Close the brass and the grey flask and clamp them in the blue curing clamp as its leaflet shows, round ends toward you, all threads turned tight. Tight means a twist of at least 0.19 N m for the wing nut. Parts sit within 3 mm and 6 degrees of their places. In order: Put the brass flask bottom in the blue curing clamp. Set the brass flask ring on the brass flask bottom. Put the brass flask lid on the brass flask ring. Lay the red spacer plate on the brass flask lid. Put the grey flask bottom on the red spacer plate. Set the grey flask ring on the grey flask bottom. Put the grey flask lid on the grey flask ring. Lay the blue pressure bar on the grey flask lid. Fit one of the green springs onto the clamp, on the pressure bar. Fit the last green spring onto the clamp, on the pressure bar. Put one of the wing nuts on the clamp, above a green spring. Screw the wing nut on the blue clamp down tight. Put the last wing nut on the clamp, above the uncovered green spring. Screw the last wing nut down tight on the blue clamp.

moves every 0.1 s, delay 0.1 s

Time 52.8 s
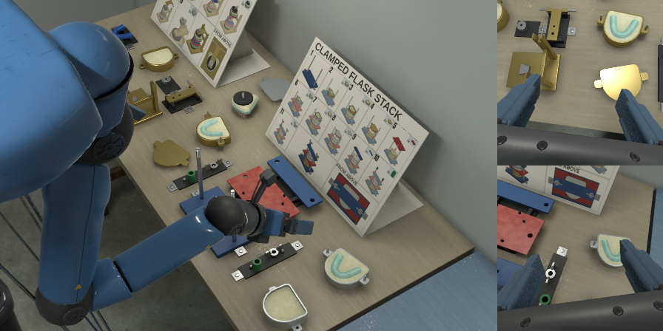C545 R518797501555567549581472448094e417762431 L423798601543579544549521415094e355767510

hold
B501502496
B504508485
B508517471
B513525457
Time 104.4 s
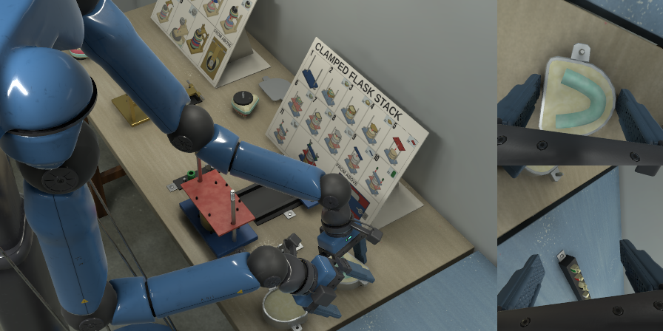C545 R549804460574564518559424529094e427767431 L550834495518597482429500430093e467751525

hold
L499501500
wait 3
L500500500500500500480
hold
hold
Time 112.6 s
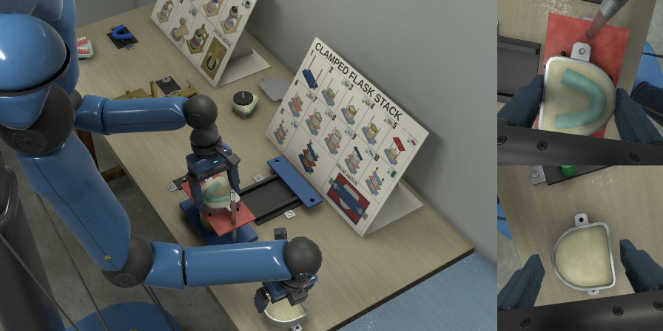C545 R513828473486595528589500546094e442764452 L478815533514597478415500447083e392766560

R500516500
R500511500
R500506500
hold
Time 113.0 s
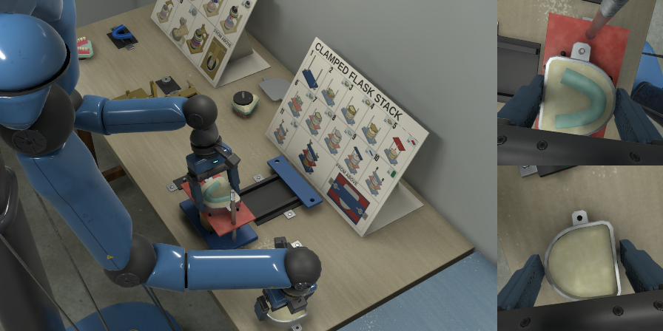C545 R513834473486595528589500545094e443764452 L478815533514597478415500447083e392766560

hold
hold
R500499500500500500479 L500501500500500500511
hold
R500500500
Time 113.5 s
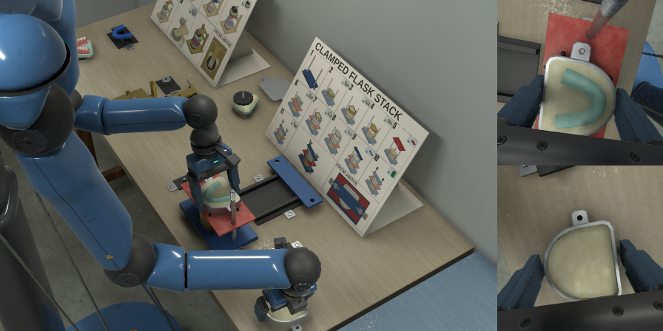C545 R513834473486595528589500545094e443764452 L478815533514597478415500447092e392766560

hold
hold
hold
R500493500 L500492500
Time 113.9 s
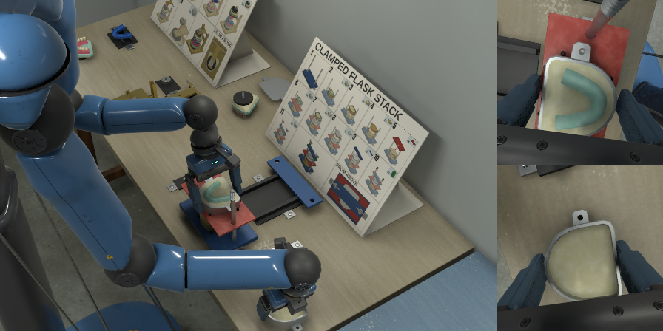C545 R513834473486595528589500545083e443764452 L479815533513597478415500447094e392766560

R500482500 L501479501500500499500
R501470502 L506467507500500493500
R502458505 L514458516501501484500
R506454516 L521457527503502475500
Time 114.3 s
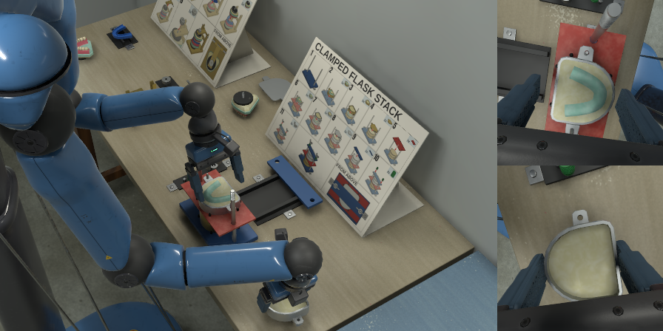C545 R514822474486595528589500545083e442764452 L482802536525594479415510448094e390766559

R511458531500499500500 L526461538506501468500
R513464543499498500500 L528472548511500466500
R512470550 L528486556517500467500
R507475554500499500500 L524501561522499473500
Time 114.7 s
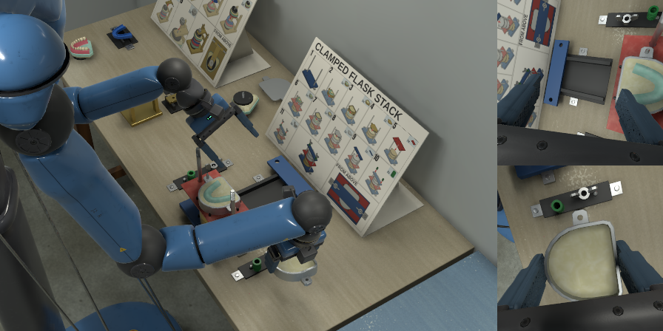C545 R518807489486595526588500547083e448762456 L492790553562578488428550453094e380763557

R500476555500499500500 L518514564525497482500
R491475553501499499500 L512521563525496491500
R482474550502499498500 L506522560523497498500
R474474547503499497500 L501520553520497504500
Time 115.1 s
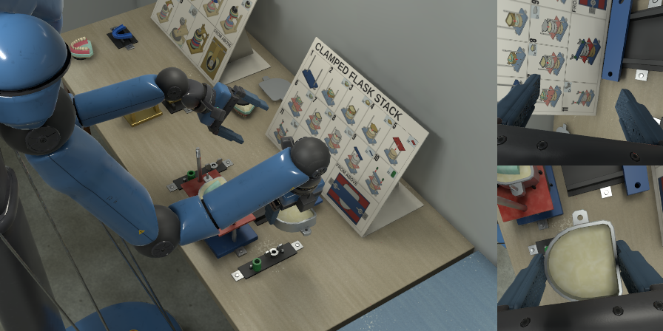C545 R515795515487596526588499548083e453759466 L500797583577561518443579478094e378762549

R466474542504500496500 L498518545516498507500
R458481536504500497500 L497515537512499508500
R452491529503499499500 L497512529509499507500
R450503521501498502500 L497508518506499505500
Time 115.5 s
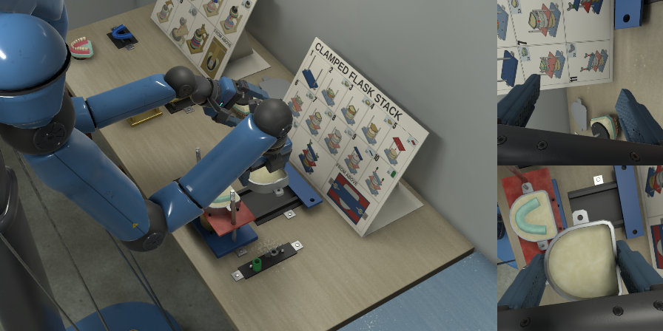C545 R497787532491595531587492548083e444762469 L499804600571564531435576492094e385764548

R452513513498497504500
R460519507497497504500 L499500501
R470522503498498503500 L500500500
R480523501499498502500
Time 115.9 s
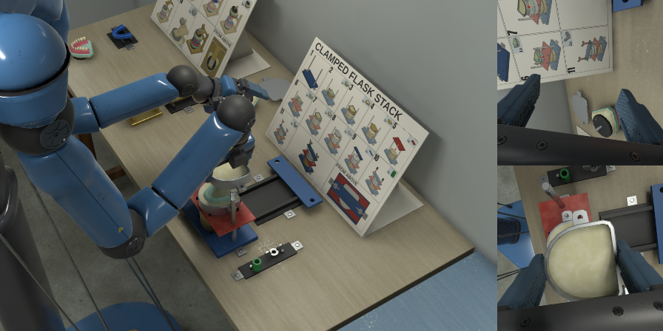C545 R480795536485595527585498552083e435764466 L499804602569564533434575493094e386764548

R488520500
R494513500
R497506500
hold
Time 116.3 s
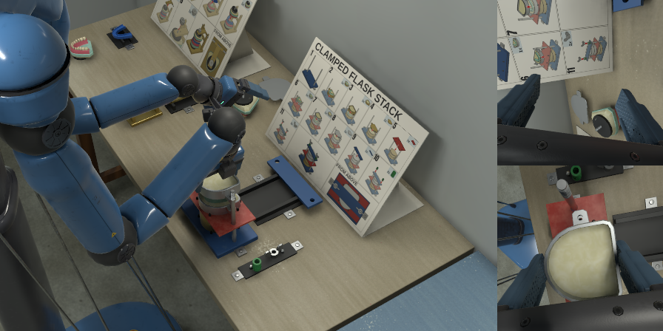C545 R476801536484595527585499553083e432765464 L499804602569564533434575493094e386764548

hold
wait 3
R501501499
R501504499499500500500
R500505499
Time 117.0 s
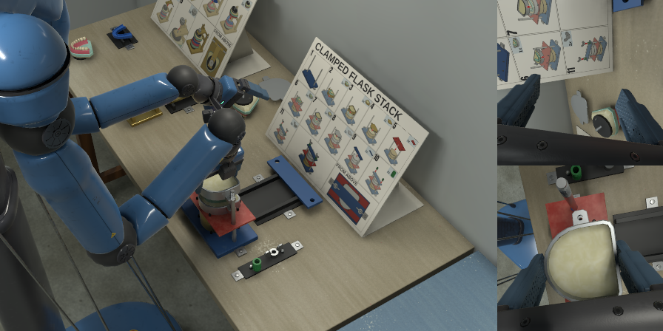C545 R476802536484595526585500553083e432765464 L499804602569564533434575493094e386764548

R500504500500500499500
R500505500
R500505499
R500505499
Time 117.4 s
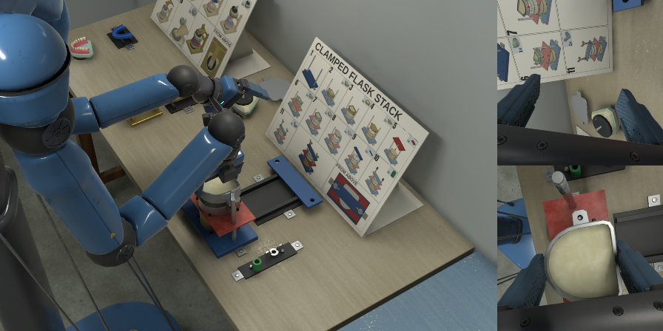C545 R476805536485595526585499553083e432765464 L499804602569564533434575493094e386764548

R500504500
R500505500
R500505500
R500504500
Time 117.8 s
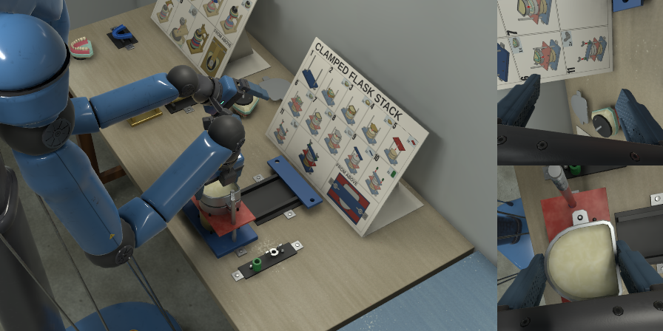C545 R476807536485595526585499553083e432765463 L499804602569564533434575493094e386764548

hold
hold
R500499500500500500500
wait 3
R500500500500500500510
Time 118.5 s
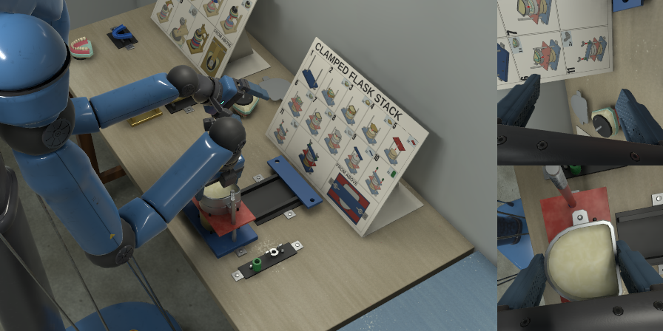C545 R476808536484595526585500553083e432765463 L499804602569564533434575493094e386764548

hold
hold
hold
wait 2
R500496500500500499500 L498496503500499500500
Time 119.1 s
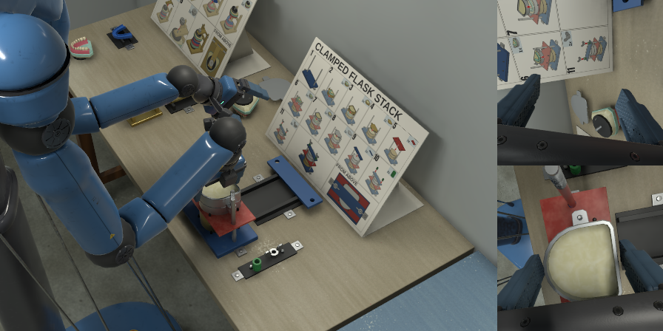C545 R476808536484595526585500553093e432765463 L499804602569564533434575493094e386764548

R501485502501500499500 L495487510501497499500
R506473505503500498500 L492478520501494498500
R517465513507500495500 L494471532499492501500
R529462522511500491500 L502467541496491506500
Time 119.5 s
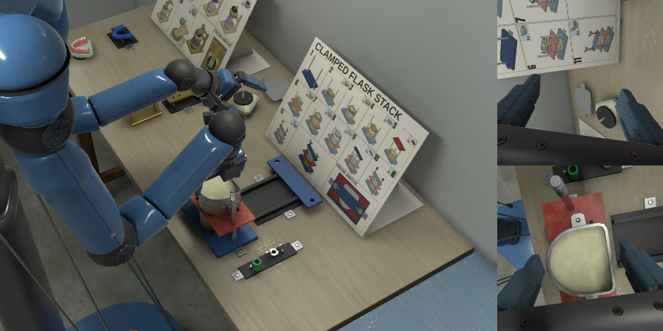C545 R479799538487595530585495553093e434765465 L496798608568563537435576489094e388765547

R540465529514500489500 L513471548492491513500
R547469533513500490500 L521477551488492518500
R547472531507500494500 L524481549486493520500
R544474528 L524484546485495521500
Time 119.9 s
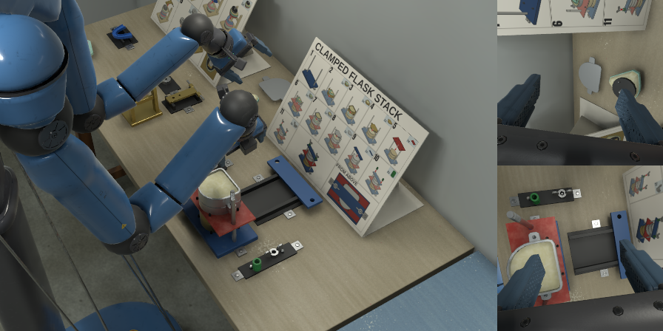C545 R496784550500589546582474550093e444760474 L502785629548580535424558471094e418766567

R539476524496500502500 L522486543484496521500
R536477521492501506500 L519485541484496520500
R532479517490501508500 L516486537486496518500
R527482514489500509500 L514487532487496516500
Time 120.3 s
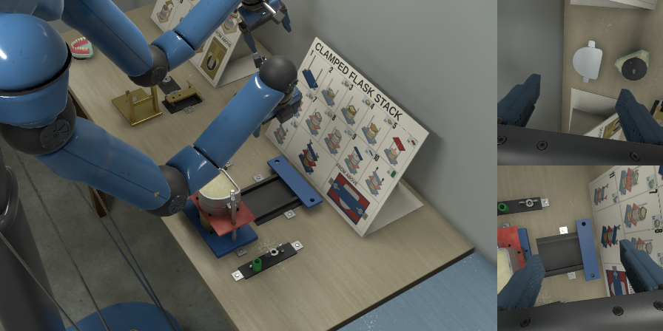C545 R514774561495592540584482551093e463746489 L512780648519597515413524456094e446749593

R522485510490500508500 L511490525489497512500
R517488507492500507500 L508492519492498509500
R508493503495500504500 L504495511495499506500
R502496501
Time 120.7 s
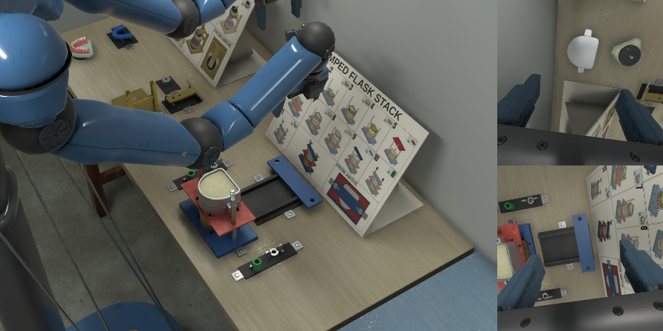C545 R523768566484595527585500553093e474731499 L516776659500600501413501450094e458732606

R499499499
hold
hold
hold
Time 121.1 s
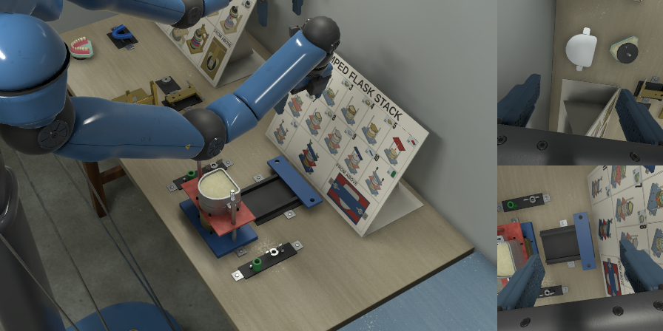C545 R523768565484595526585500553093e474731499 L516775659500600500413500450094e458732606

hold
L501500500
hold
hold
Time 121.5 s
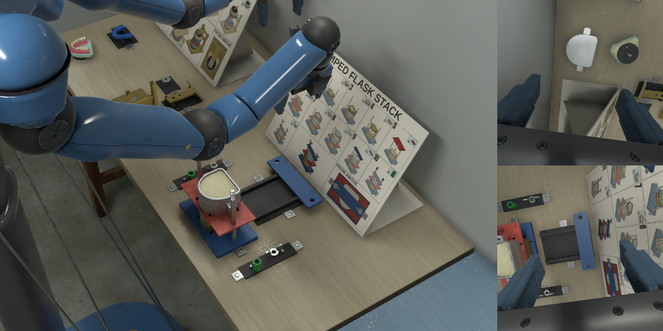C545 R523768565484595526585500553093e474731499 L517776659500600500413500450094e458732606

hold
R499500500 L500501500
R500505500e500505500 L500505500e500505500
R500511500e500511500 L500511500e500512500
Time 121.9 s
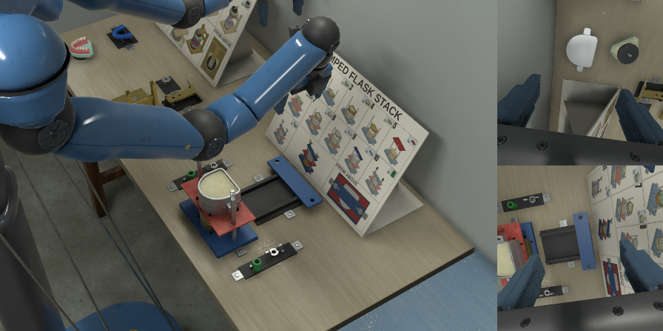C545 R523768565484595526585500553093e474732499 L517776659500600500413500450094e458732606

R500517500e500517500 L499517500e499518500
R500522500e500520500 L500522500e499521500
R500526500e500522499 L500526500e499522499
R500523500e500521499 L500523500e500521500
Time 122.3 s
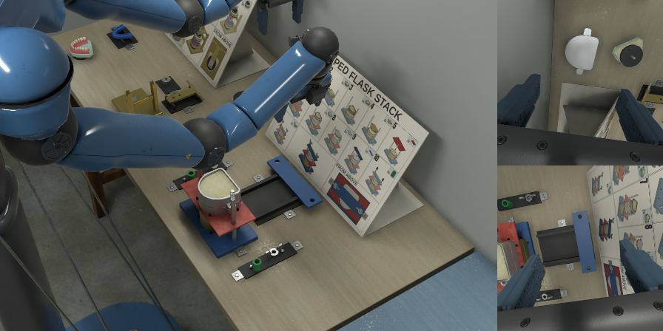C545 R523777565484595526585500553093e474740498 L516785659500600500413500450094e458741606

R499520499e500520500 L500519500e500521500
R499519499e500520500 L500518500e500521500
R500520500e500520500 L500519499e500521500
R500520500e500520500 L500520499e500521500
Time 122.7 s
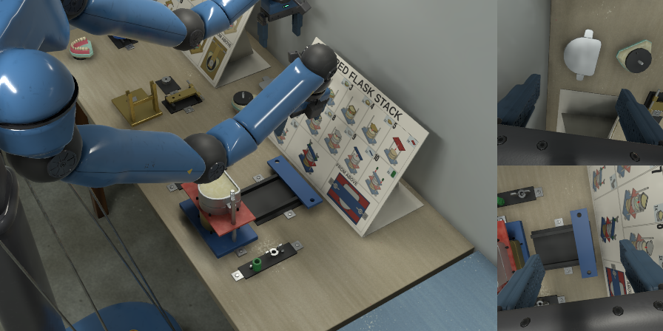C545 R523787565484595526585500553093e474749498 L517794659500600500413500450094e458750606

R500519500e500520500 L500520500e500521500
R500520500e500521500 L500521500e500521500
R499521500e500521500 L499521500e500521500
R499520500e500520500 L499519500e500520500
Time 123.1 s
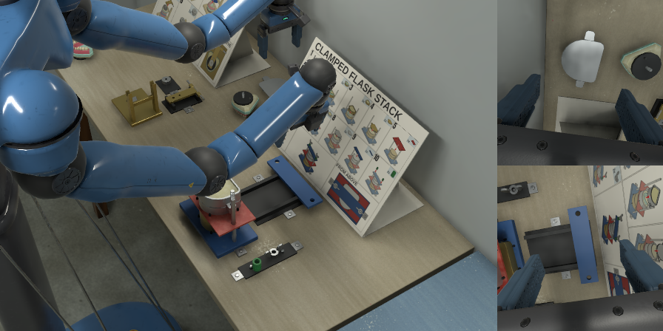C545 R523796565484595526585500553093e474759498 L517804659500600500413500450094e458760605

R500519500e500520500 L500518500e500520500
R500518500e501520500 L500518500e500520500
R500515499e501519500 L500516500e500520500
R500510499e501515500 L500510500e500515501
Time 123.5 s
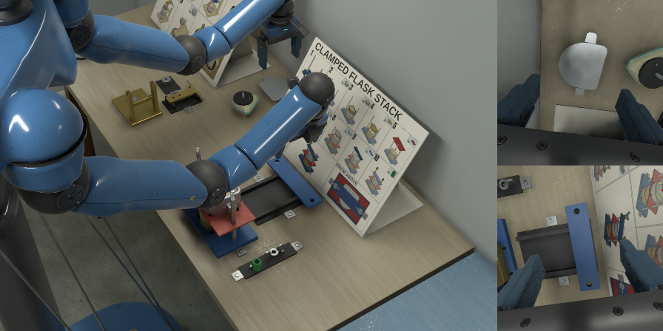C545 R523805565484595526585500553093e474767499 L516812659500600500413500450094e458769606

R500504500
hold
L499500499
hold
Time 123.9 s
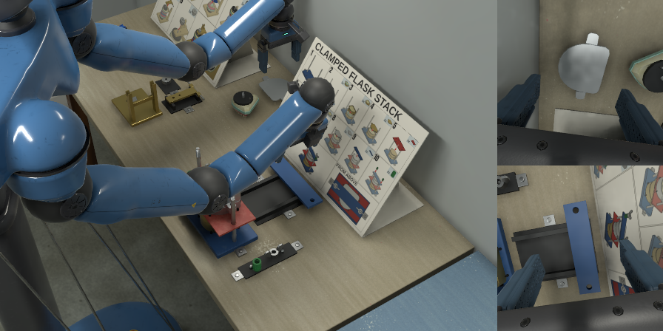C545 R523806565484595526585500553093e474769499 L517814659500600500413500450094e458770606

hold
R500507500500500501464 L500507500
R499514499 L500514500
R499515499 L499515500
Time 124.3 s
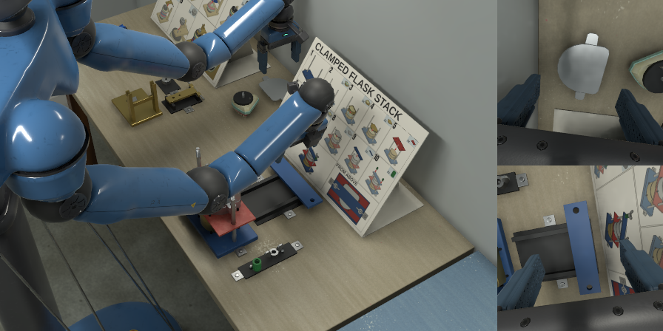C545 R523808565483595526585501553093e474769498 L516816659500600500413500450094e458771605

R500512499 L499511500
R500507499 L500507500
hold
hold
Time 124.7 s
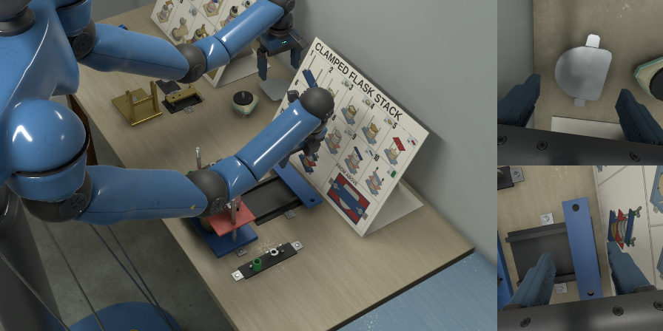C545 R523813565483595526585501553057e474770498 L516821659500600500413500450094e458771605

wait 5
L499499499
hold
L499499500
hold
